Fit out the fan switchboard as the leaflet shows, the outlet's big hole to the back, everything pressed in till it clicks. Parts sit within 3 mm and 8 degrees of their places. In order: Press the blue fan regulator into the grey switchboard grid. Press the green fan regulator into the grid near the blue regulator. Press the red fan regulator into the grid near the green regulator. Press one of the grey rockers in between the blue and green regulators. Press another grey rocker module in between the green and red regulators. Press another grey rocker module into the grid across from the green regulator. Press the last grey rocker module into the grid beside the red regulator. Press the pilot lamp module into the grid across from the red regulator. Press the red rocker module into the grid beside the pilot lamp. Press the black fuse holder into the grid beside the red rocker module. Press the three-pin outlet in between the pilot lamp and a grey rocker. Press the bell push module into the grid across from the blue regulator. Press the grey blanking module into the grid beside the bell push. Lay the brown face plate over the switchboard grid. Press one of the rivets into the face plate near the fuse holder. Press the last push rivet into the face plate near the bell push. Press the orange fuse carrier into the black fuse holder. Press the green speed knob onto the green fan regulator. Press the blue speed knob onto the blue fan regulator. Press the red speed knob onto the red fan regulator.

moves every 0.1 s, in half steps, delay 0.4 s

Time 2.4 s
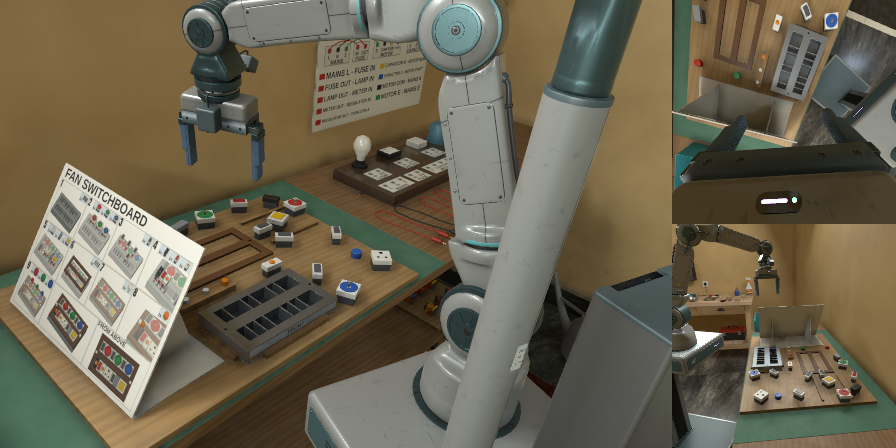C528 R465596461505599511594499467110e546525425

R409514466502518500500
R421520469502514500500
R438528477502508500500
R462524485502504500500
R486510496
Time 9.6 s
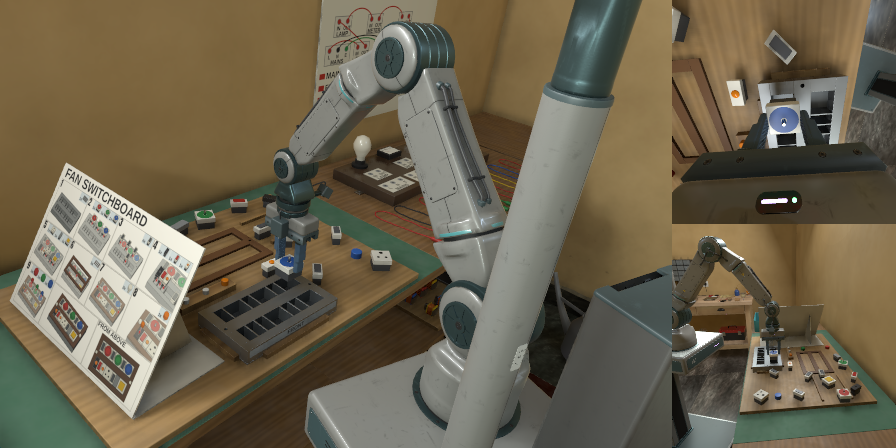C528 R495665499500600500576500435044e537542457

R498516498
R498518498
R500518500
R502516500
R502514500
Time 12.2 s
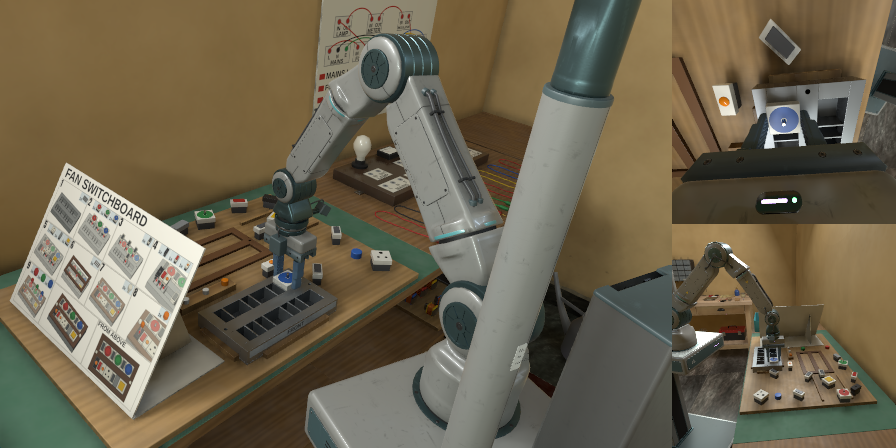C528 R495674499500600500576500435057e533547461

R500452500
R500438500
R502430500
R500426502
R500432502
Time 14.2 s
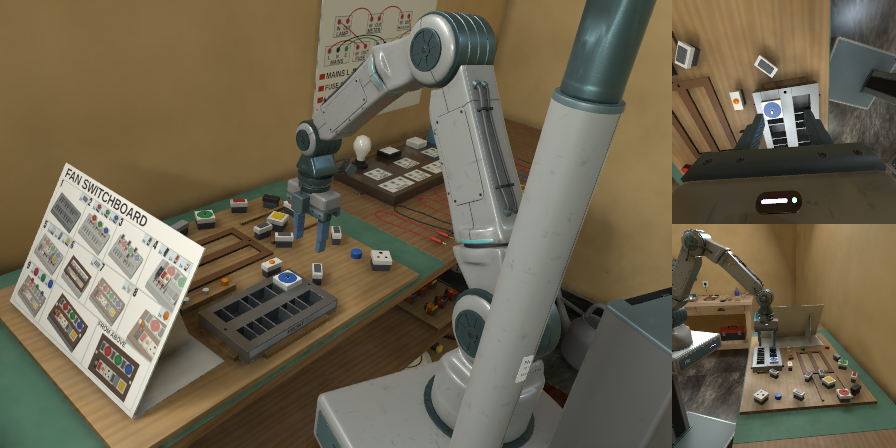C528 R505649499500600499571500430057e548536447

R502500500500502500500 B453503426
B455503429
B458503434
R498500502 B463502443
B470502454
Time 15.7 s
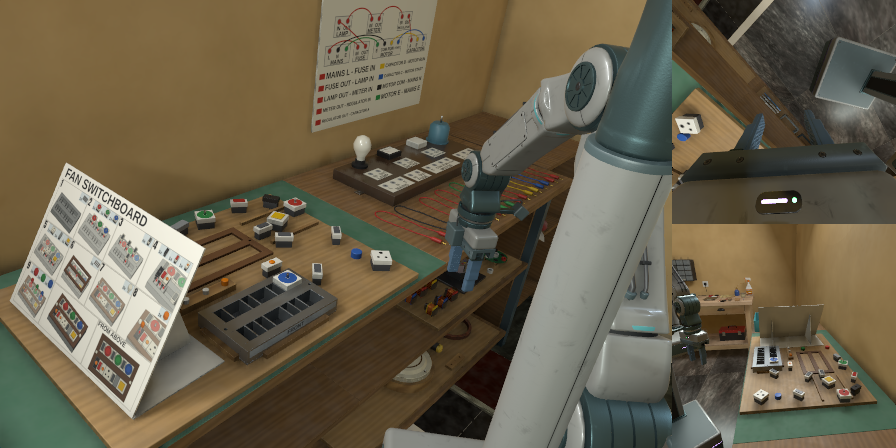C528 R580649480500600500526500404057e591536412

B564500499
B566500499
B567500500
B566500500
B563500500
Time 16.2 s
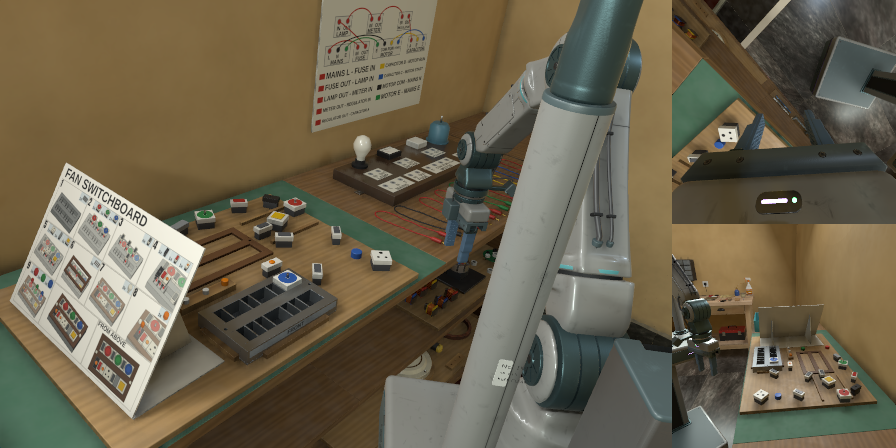C528 R583649508500600500526500403057e594536437

B557500500
B550500500
B542500500
B533500500
B523500500
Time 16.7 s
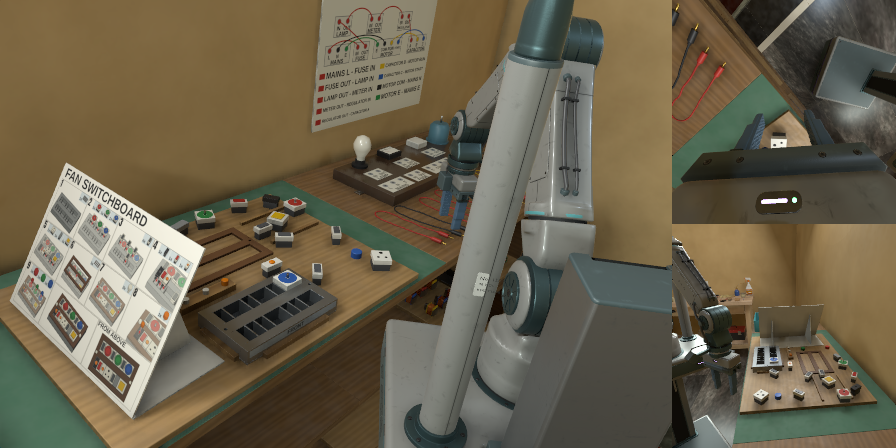C528 R586649543500600500526500403057e596536473

B511500501
B503500504
B501500512
B504500523
R498502502 B506500534
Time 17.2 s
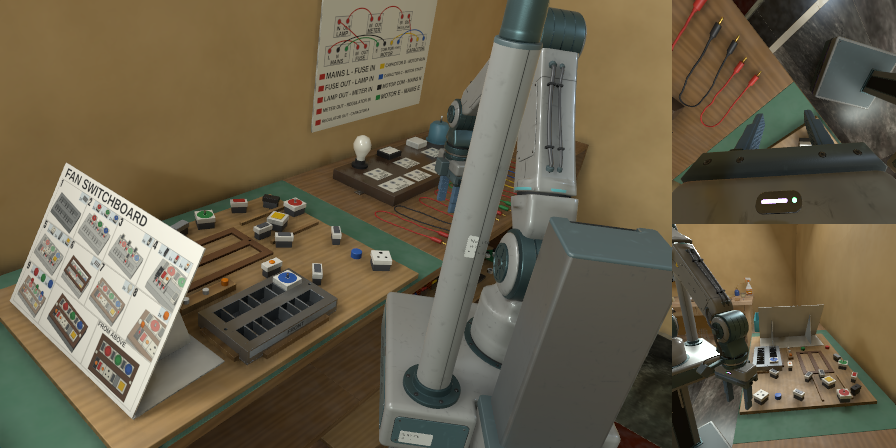C528 R587650562500600500526500403057e598536494

B508500542
B510500550
B512501558
R498500500 B513501564
B514501569
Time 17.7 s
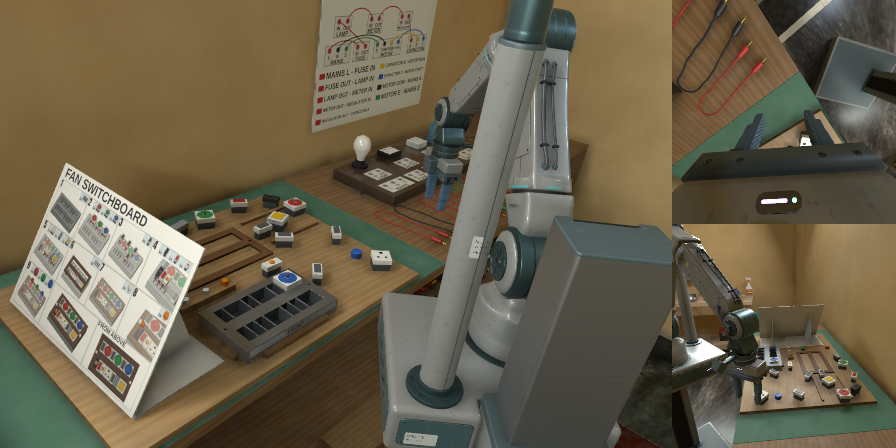C528 R580649563500600500531500405057e594536496

B515501573
B515501577
B516501580
B516501581
B516501580
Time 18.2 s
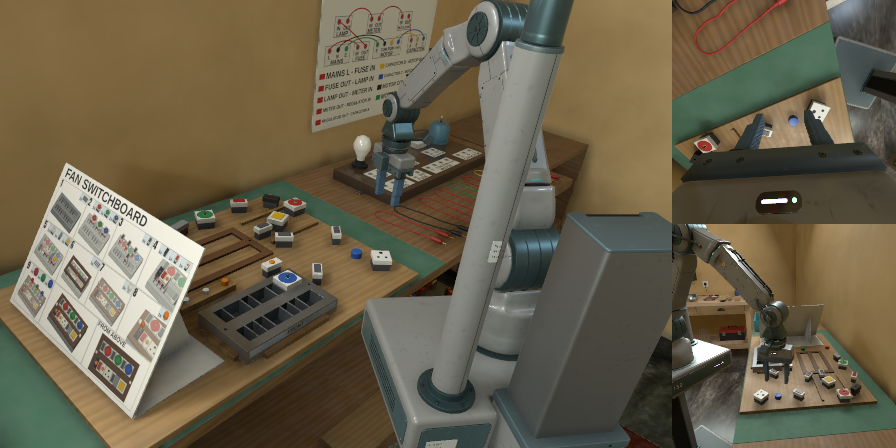C528 R546649561500600500553500416057e579536500

B515501578
B515501575
R500500500 B514501570
B513501564
B512501558
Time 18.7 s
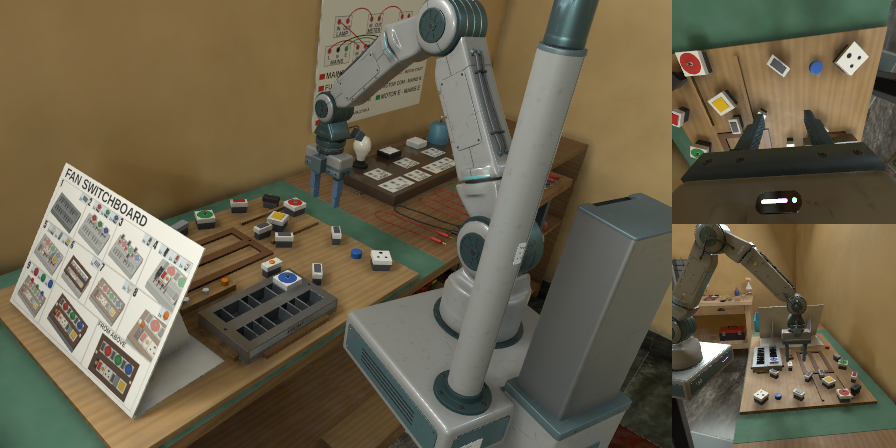C528 R511649550500600500574500433057e557536499

B510501550
B508501541
B506501532
R502500502 B505501523
B503500513
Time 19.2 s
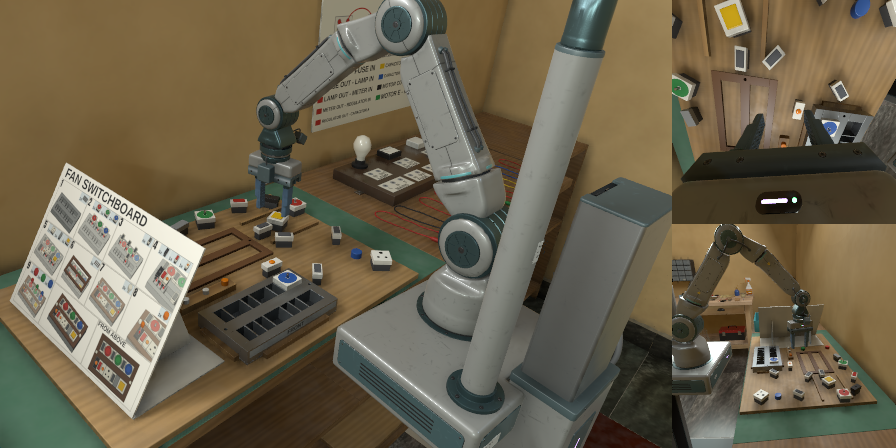C528 R482649531500600500589500454057e539536494

R502500504
hold
hold
hold
R486504518500494500504
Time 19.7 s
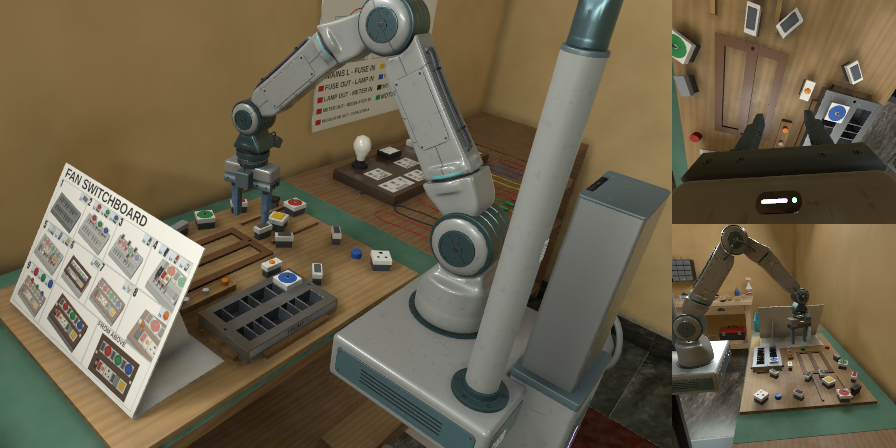C528 R471650521500600500593500464057e532536491

R469506537500488500500
R455512557500478500500
R447514567500470500500
R441516573500464500500
R437520577500460502500
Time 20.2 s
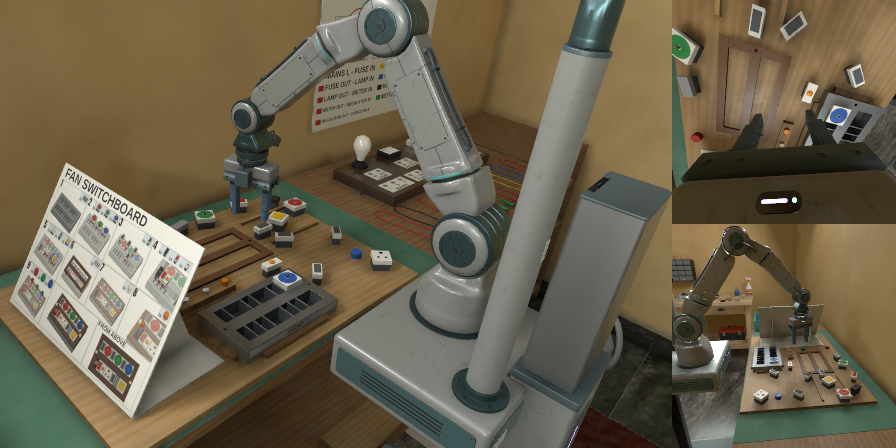C528 R471650523500600500594500466061e532537492

R437522579500456502500
R437524579500454502500
R437528577502458500500
R439532573502462500500
R447534563500468502500
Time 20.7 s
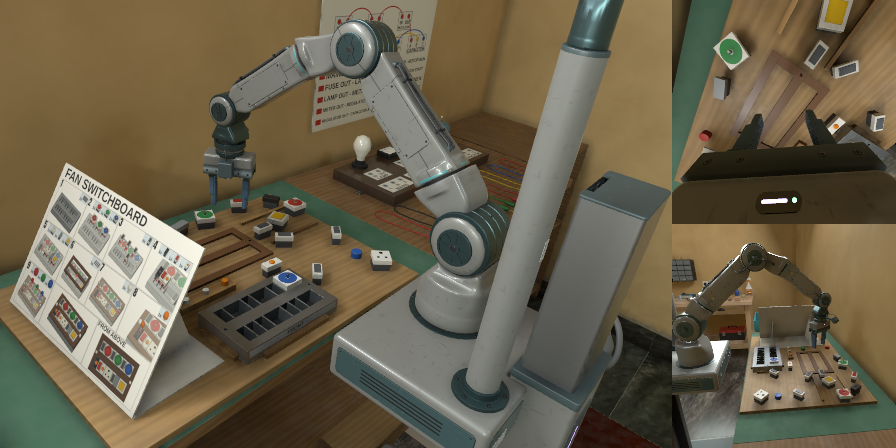C528 R456653541500600500600500494061e522550505

R459536553500474502500
R471536535502484502500
R482534520502490500500
R492520508
R498508504
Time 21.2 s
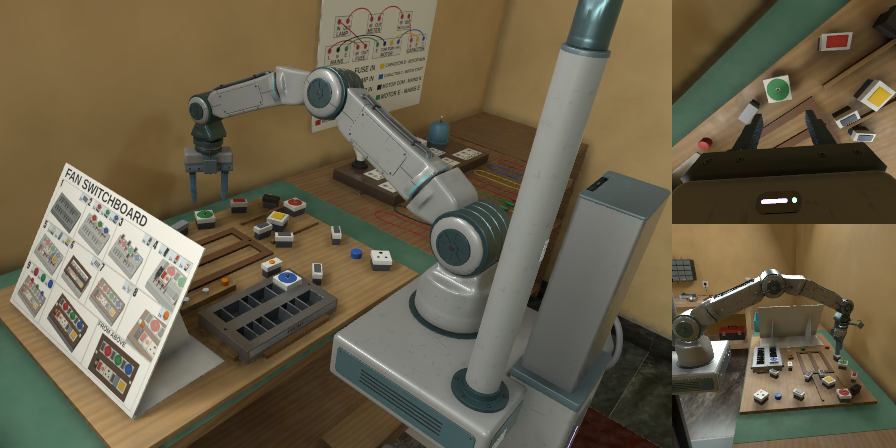C528 R440661561501600499595500531061e511575518

hold
hold
R500510500
R502524500500498502500
R502536500
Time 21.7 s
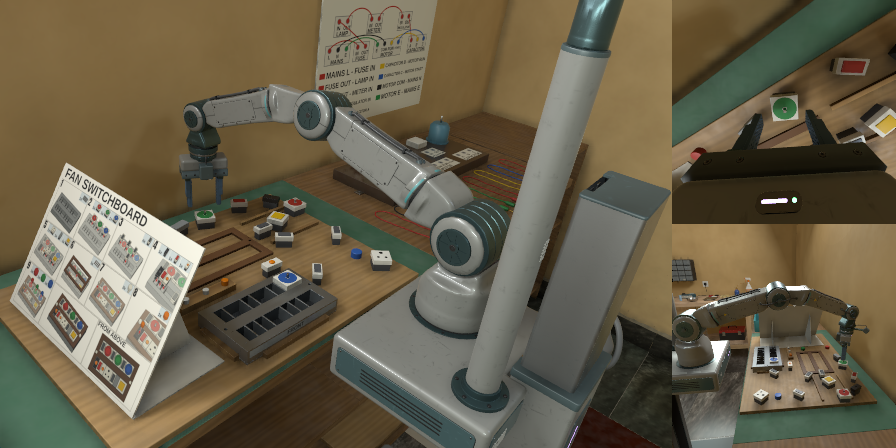C528 R435668566500600500592500539061e507587520

R502538500
R500530500
R500520500
R500512500
R500506500
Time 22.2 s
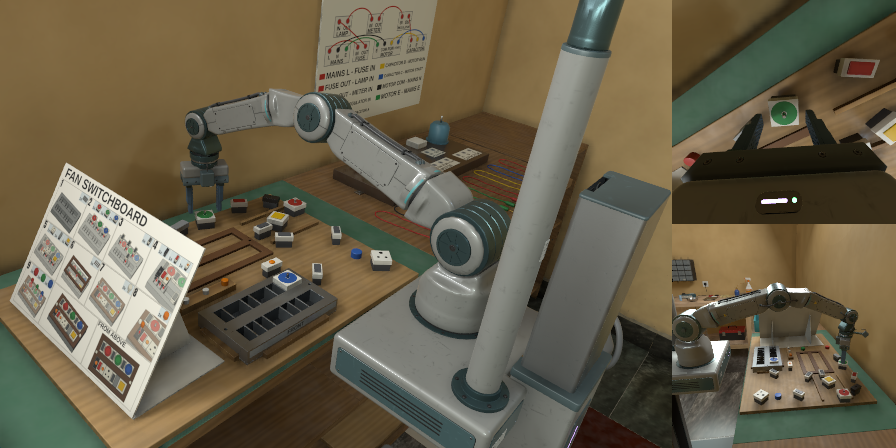C528 R435672566500600500592500540061e507589521

R500502500
R500500500500500500460
R500500500500500500460
R500500500500500500460
R500498500500500500490
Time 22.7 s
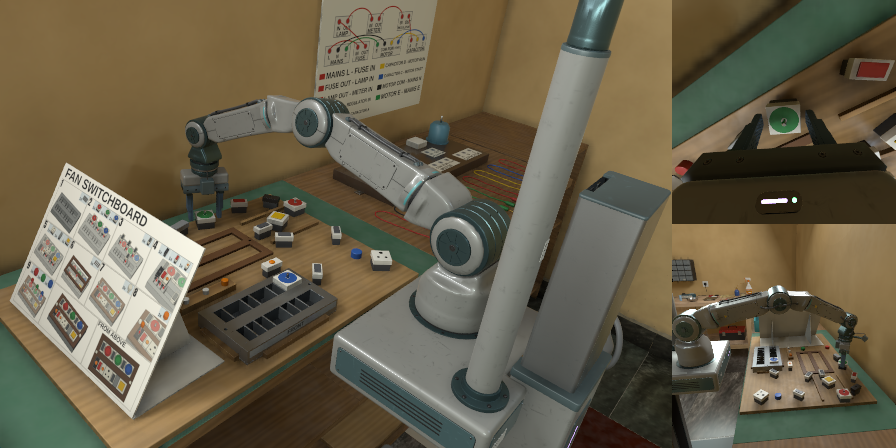C528 R435678566500600500592500540061e506592521

R500494500500500500490
R500472500500500500490
R504448496
R516434476500496500500
R529432451500492500500e536402485
R543444427500490500500
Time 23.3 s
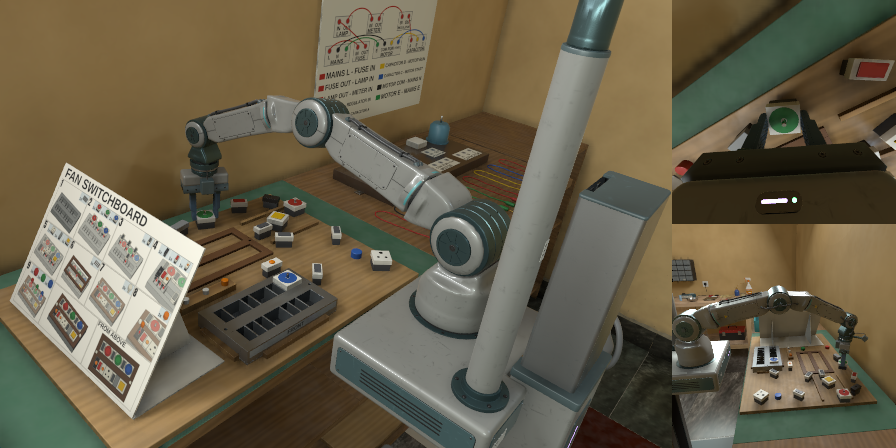C528 R435677566500600500592500540044e506592521

R554462411498488498500
R558474403498484498500
R558482401498484500500
R558486403500482500500
R558490403500482498500
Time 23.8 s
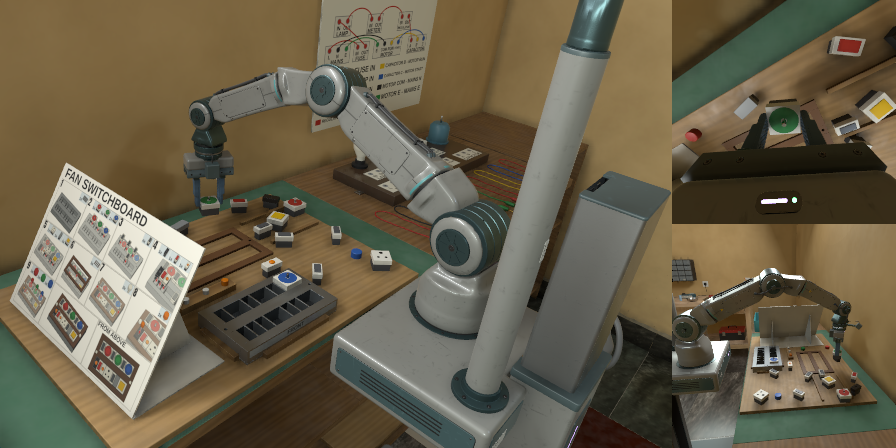C528 R441662557499600501590500544044e513571517

R558494401498482498500
R558496401498482500500
R558498403498482500500
R558502403500484498500
R558506403500484498500e527466460
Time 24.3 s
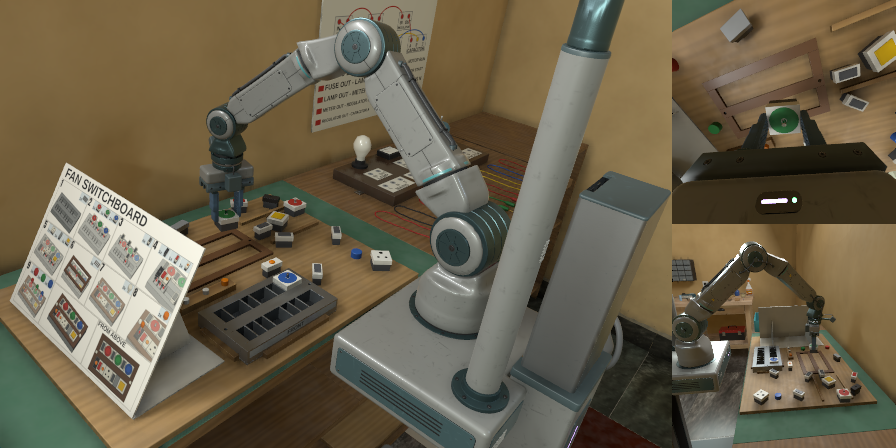C528 R457658531499600501581500558044e524549505

R556510403500486500500
R552514415498488500500
R543518425498490500500
R533524445
R523526464500498498500
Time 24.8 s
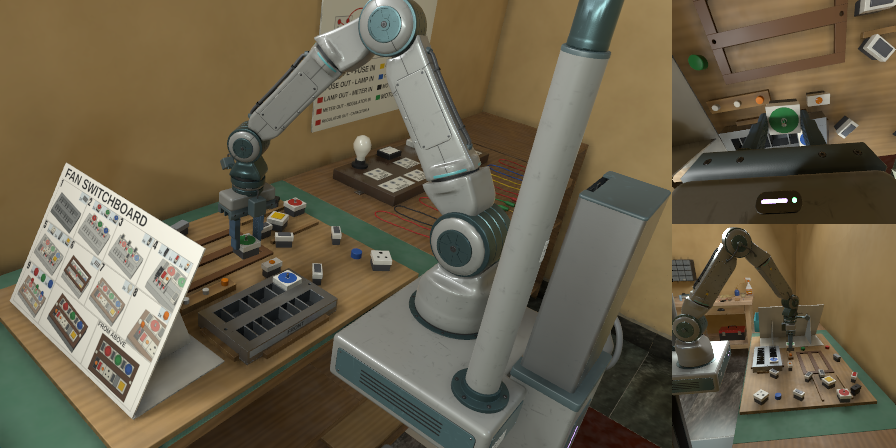C528 R473658504500600501571500570044e533537493

R510518484500498498500
R502506496
hold
hold
R500508500
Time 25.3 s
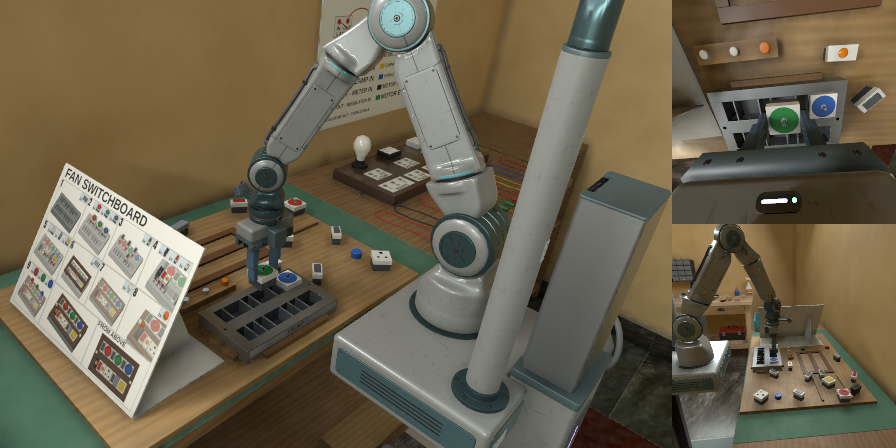C528 R483663487500600500566500575044e534533486

R502516502
R502520502
R500518502
R500514500
R500514500
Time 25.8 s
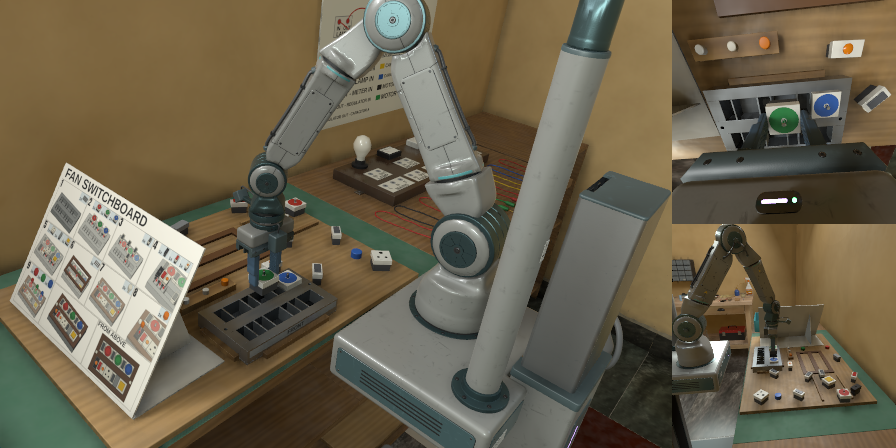C528 R484666486500600500565500576044e533534486

R500514500
R500514500
R500514500
R500514500
R500516500
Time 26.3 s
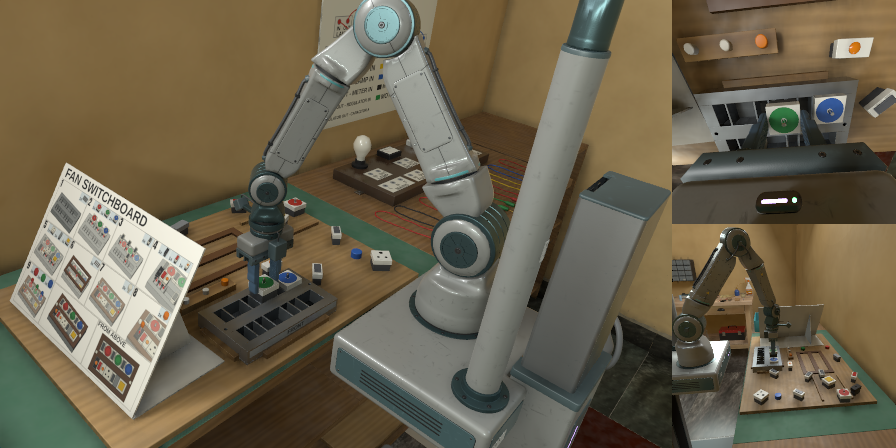C528 R484671486500600500565500576044e529536487

R500516500
R500514500
R500518500
hold
hold
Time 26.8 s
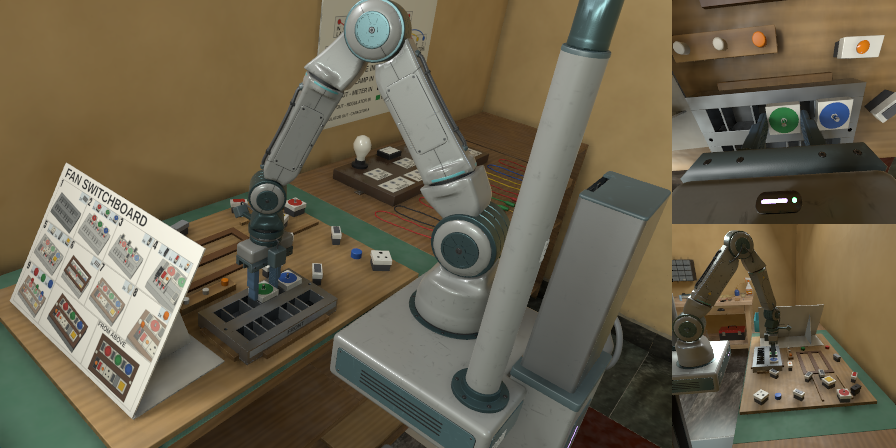C528 R484675486500600500565500576044e526539487

R500506500
R500498500
R500496500
hold
hold
R500496500500500500513
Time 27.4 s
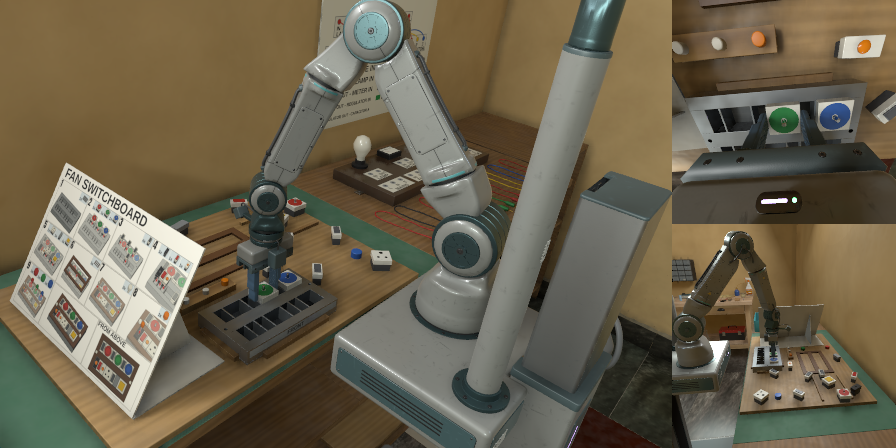C528 R484675486500600500565500576044e525539487

hold
hold
hold
R500486500
R500460500
R504446522
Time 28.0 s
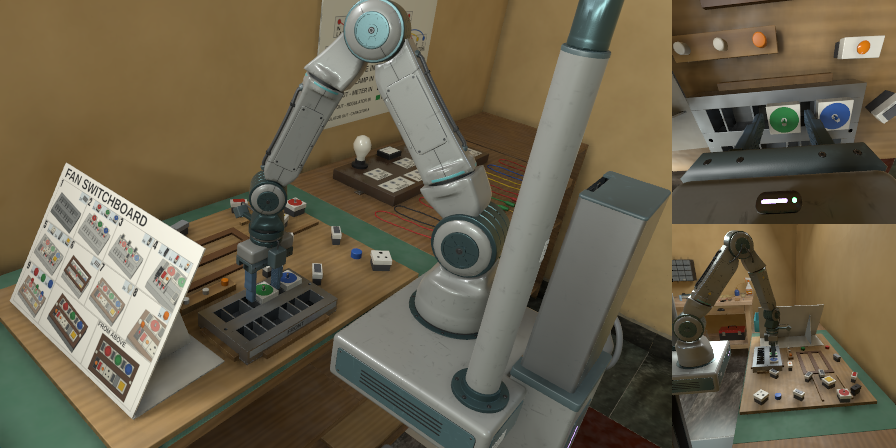C528 R484674486500600500565500576057e526539487

R507450560
R506464592498500500504
R506476608
R508486612
R510490612e523514554
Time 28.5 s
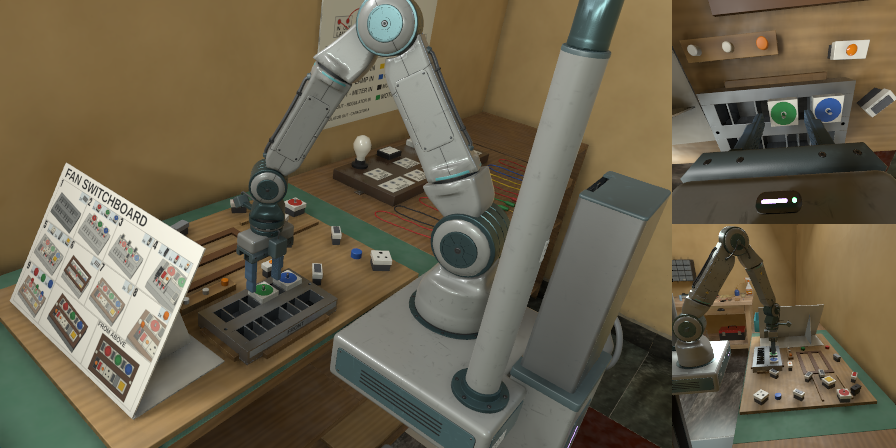C528 R484667488500600500565500576057e532535487

R510494614502502500500
R510496616
R508498614
R508498614500502500500
R510500614
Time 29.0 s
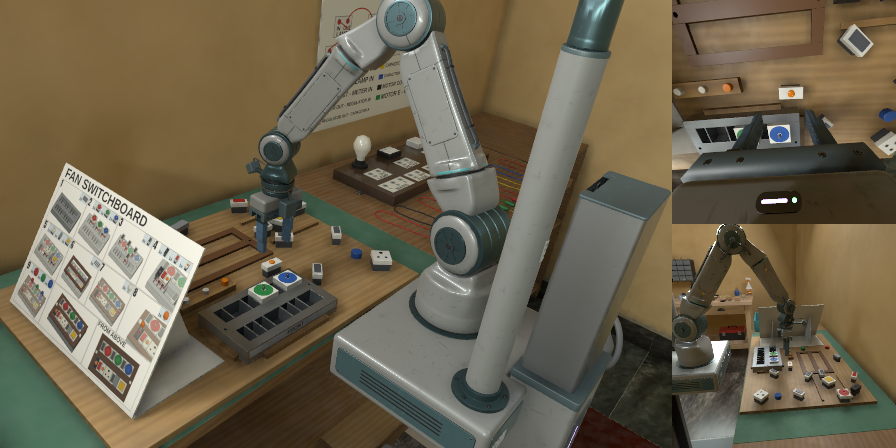C528 R486661516500600499565501576061e540535499

R510502614
R508506612
R508508614
R510508614502502500500
R510510612
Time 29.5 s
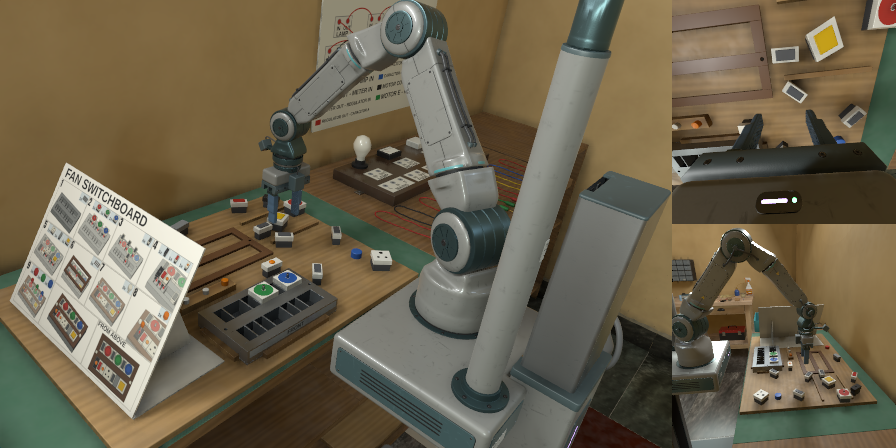C528 R488660544500600499567500575061e544542513

R508516604
R506520594
R505522576e501556542
R505526554
R503522532
